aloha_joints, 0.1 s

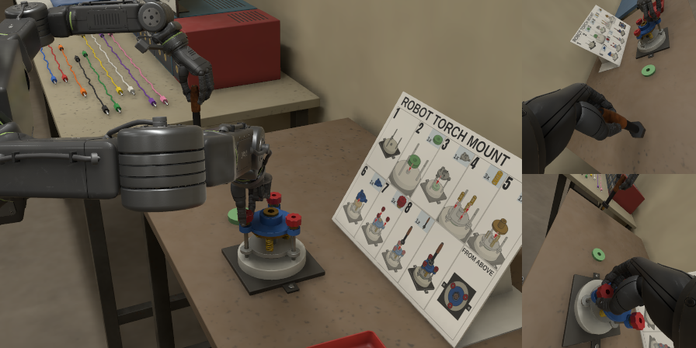R joints 106 42 -118 112 97 -34 -4, 474 -68 121, 0 -2 -100, 37 93 -2, 20, tips 15 23 105, 20 55 106, 4 55 105, -9 36 47, -18 35 43. L joints 102 87 -99 109 104 -58 -21, 463 361 190, 0 0 -100, -76 65 0, 15, tips 13 -24 105, 18 -53 106, 4 -50 105, -10 -45 102, -23 -46 92. Torso joints 706. Base. Camera 260 -1041 715, 22 86 -46, 97 -25 -2
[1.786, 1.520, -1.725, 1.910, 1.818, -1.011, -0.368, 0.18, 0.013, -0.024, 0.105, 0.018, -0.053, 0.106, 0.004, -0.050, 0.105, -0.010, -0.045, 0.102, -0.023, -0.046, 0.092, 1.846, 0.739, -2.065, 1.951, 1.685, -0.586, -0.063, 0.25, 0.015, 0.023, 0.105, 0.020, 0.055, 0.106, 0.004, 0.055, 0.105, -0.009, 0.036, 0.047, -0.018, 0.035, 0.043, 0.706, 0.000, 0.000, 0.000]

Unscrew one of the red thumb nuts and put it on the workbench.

[1.787, 1.517, -1.724, 1.908, 1.818, -1.013, -0.367, 0.00, 0.016, -0.039, 0.101, 0.017, -0.039, 0.101, 0.004, -0.049, 0.105, -0.010, -0.045, 0.102, -0.023, -0.046, 0.092, 1.663, 0.722, -1.840, 1.755, 2.078, -0.862, -0.844, 0.07, 0.014, 0.042, 0.099, 0.019, 0.044, 0.102, 0.005, 0.047, 0.101, -0.009, 0.037, 0.047, -0.018, 0.035, 0.043, 0.706, 0.000, 0.000, 0.000]
